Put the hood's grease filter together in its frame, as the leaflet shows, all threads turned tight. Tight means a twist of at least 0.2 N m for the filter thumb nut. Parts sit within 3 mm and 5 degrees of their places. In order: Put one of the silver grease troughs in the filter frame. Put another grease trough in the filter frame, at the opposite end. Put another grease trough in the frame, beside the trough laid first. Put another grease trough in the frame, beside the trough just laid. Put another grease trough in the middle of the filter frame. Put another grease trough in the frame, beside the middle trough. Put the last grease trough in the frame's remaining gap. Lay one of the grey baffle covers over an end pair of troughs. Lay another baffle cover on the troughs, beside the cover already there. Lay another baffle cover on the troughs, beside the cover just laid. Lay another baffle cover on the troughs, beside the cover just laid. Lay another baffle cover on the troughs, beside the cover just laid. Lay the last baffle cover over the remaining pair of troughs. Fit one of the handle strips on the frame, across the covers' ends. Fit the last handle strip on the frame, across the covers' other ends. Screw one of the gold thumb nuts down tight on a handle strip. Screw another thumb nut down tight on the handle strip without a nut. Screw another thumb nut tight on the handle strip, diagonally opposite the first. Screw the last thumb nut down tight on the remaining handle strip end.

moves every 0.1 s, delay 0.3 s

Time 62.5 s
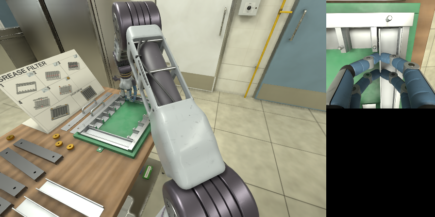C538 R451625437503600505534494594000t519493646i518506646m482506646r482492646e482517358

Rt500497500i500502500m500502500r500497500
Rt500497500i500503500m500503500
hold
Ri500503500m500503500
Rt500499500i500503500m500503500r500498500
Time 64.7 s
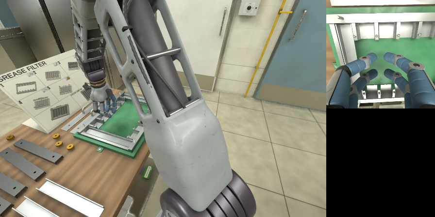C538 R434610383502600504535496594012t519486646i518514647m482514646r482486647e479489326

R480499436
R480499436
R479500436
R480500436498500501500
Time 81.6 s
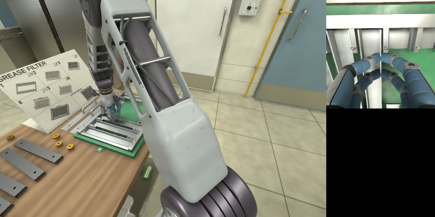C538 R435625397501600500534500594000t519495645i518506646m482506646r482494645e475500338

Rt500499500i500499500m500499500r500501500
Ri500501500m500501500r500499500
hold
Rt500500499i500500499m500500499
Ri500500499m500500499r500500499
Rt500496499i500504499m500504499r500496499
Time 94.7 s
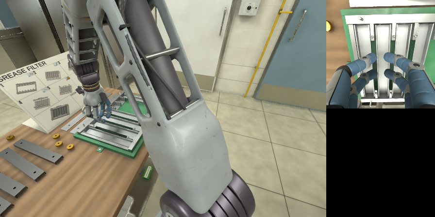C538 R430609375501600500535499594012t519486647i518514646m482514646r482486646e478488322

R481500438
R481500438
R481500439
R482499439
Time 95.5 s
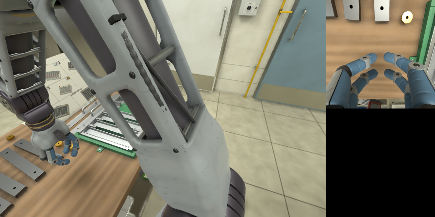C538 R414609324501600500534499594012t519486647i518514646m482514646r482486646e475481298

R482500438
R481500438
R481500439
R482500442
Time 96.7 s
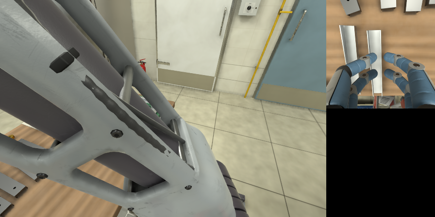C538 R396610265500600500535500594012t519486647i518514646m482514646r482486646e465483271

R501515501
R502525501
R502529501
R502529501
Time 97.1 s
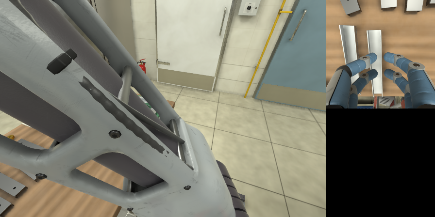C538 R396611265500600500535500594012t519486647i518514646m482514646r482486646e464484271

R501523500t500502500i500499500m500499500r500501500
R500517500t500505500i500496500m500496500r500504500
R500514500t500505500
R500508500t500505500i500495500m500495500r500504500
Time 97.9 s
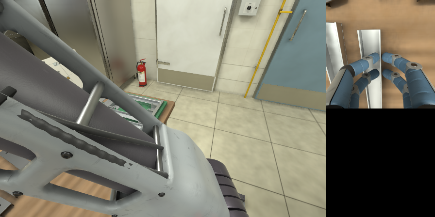C538 R397627265500600500534500594002t519492647i518510646m482510646r482490646e454490271

Rt500516493i500481490m500481490r500519490
Rt500528484i500464476m500465476r500535476
R500496500t500534476i500455462m500455462r500544462
R500488500r500543464
R501477501i500456463m500457464
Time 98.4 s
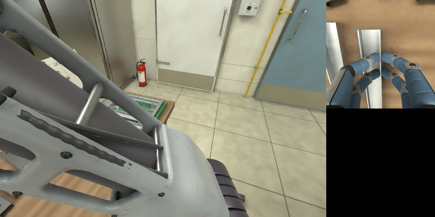C538 R397627265500600500534500594000t519493646i518508646m482507646r482493647e454490271

R501465503
R504462516
R510468535500500500500
R515481553
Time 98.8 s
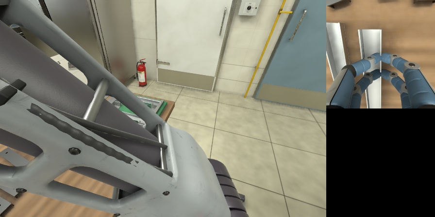C538 R397623265500600500534500594000t519495646i518507646m482506645r482494646e457488271

R518491560
R518498563
R519500563
R518500563
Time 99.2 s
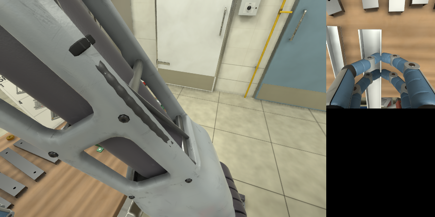C538 R401610278500600500534500594000t519495646i518507646m482506645r482494646e468482277

R519500563
R519500563501499500500
R519500563
R518500563
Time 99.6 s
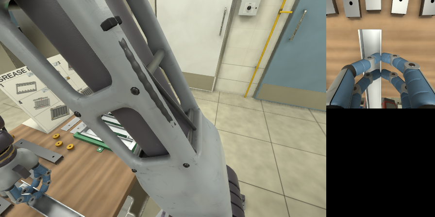C538 R408610303500600499534501594000t519495646i518507646m482506645r482494646e472480288

R518501563
R519500563
R519500563
R519500563
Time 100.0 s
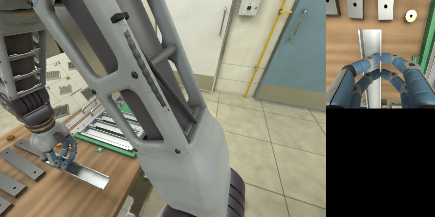C538 R416610329499600500534501594000t519495646i518507646m482506645r482494646e475480299

R518500563
R518500563
R518500563500499500500
R518500563
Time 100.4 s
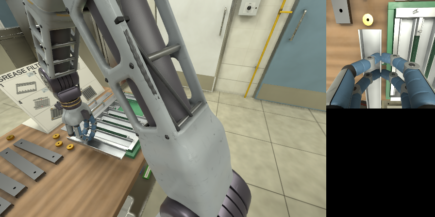C538 R424610354500600500534501594000t519495646i518507646m482506645r482494646e477483310

R519500563
R519502563
R518504563
R517507560
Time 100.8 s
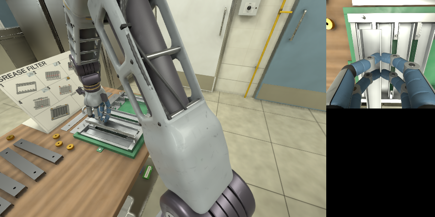C538 R432610380499600499533501594000t519495646i518507646m482506645r482494645e479488324

R517510556
R515510547
R511509535
R506505521
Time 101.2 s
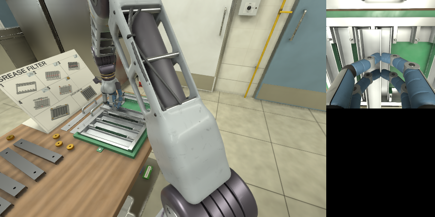C538 R440611405500600499533501594000t519495646i518507646m482506645r482494646e480497338

R502503509
hold
hold
hold
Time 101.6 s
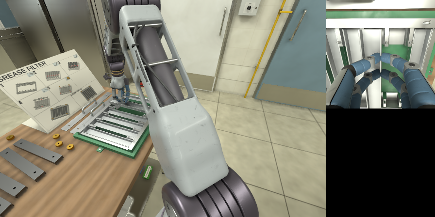C538 R445615420500600499533501594000t519495646i518507646m482506645r482494645e481505348

R499499500501501501500
R499499500501501502500
R499500500501500503500
R500503500
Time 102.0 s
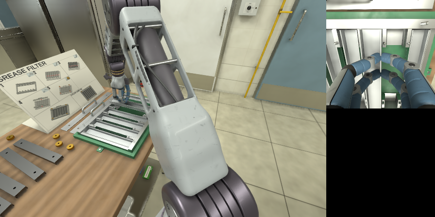C538 R444615421500600500533500594000t519495646i518507646m482506645r482494645e481506348

R500504500501499502500
R501505500
R503504499500500501500
R504504498
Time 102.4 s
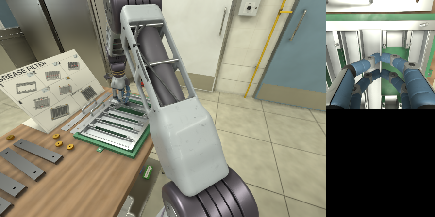C538 R444616421496600501533500594000t519495646i518507646m482506645r482494645e482505348

R503504499
R500506500499500498500
R499508500499500497500
R499509500499500497500
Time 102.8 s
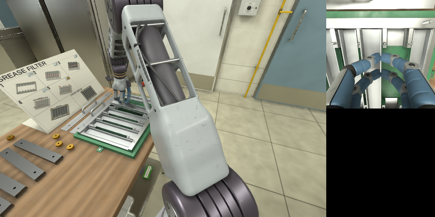C538 R445618421495600502533500594000t519495646i518507646m482506645r482494645e483505348

R499509500499500498500
R499511500499500498500
R499509500499500498500
R499507500
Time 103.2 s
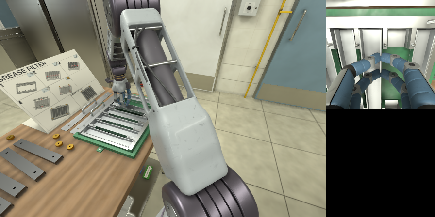C538 R445621421498600501533500594000t519495646i518507646m482506645r482494645e481507349

hold
R500501500
hold
hold
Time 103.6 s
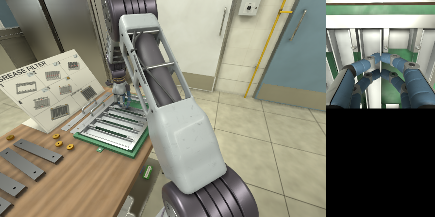C538 R444625421500600499533501594000t519495646i518507646m482506645r482494645e480510351

Rt500518490i500474485m500475486r500525486
Rt500499500i500499500m500499500r500501500
Ri500501500m500501500r500499500
hold
Rt500500499i500500499m500500499
Ri500500499m500500499r500500499
Rt500496499i500504499m500504499r500496499
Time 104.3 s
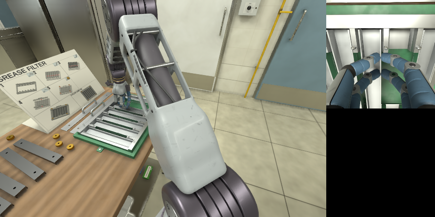C538 R445625421500600499533501594000t519492646i518509646m482508646r482491646e480510351

Rt500494500i500505500m500506500r500495500
Rr500495501
Rt500497501i500502501m500503501r500497501
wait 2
R500495500
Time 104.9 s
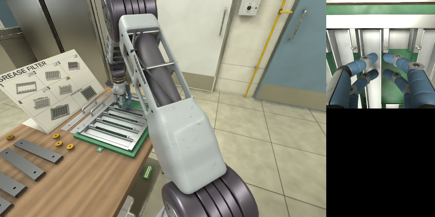C538 R444625421500600499533501594010t519487646i518513646m482513646r482487646e480510351

R500487500
R499475496t500496500i500504500m500504500r500496500
R496464489t500493500i500508500m500508500r500492500
R491464474t500490500i500511500m500511500r500490500
R485477455t500489500i500512500m500512500r500488500
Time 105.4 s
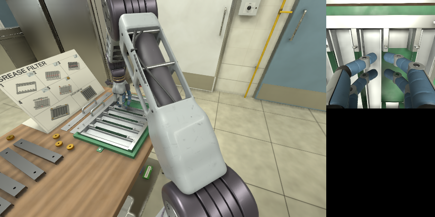C538 R445622421500600499533501594012t519486646i518514646m482514646r482486646e480509351

R481492441500501500500t500491500i500510500m500509500r500490500
R479498436i500506500m500506500
R479499436500501500500
R479499436499501500500
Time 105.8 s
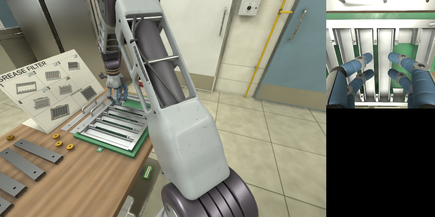C538 R441610411500600500533500594032t519476646i518524646m482524646r482476646e481499341

R479500436499501500500
R479500436499501500500
R479500436
R479500437500501500500
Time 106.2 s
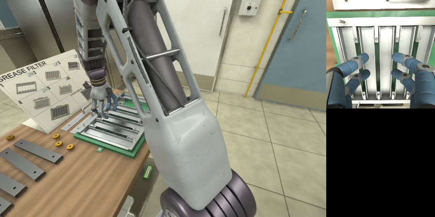C538 R432609385500600500534500594043t519470646i518530646m482530646r482470646e479490326

R479500436
R479499436499501500500
R479500436499501500500
R479500437499501500500
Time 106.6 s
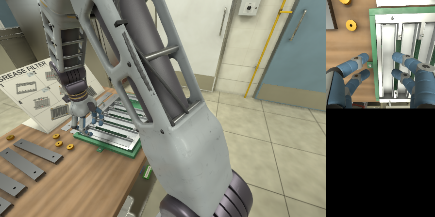C538 R424610359500600500535500594043t519470646i518530646m482530646r482470646e476484313

R479500437499501500500
R480500437499501500500
R480500436499501500500
R479500436
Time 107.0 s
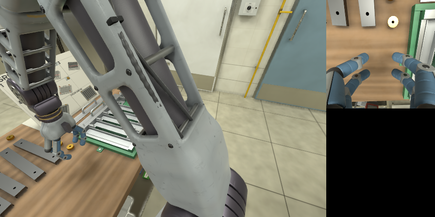C538 R415610333500600501537499593043t519470646i518530646m482530646r482470646e474481300

R479500436499501500500
R479500436
R479500436500501500500
R478501437
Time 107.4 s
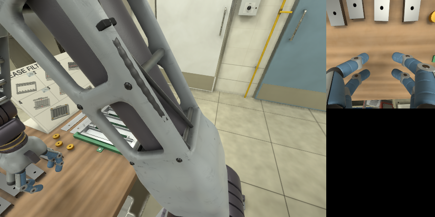C538 R406610307500600500538500593043t519470646i518530646m482530646r482470646e471481289

R479500437499501501500
R479500437499501501500
R480500438499501500500
R480501441499501500500
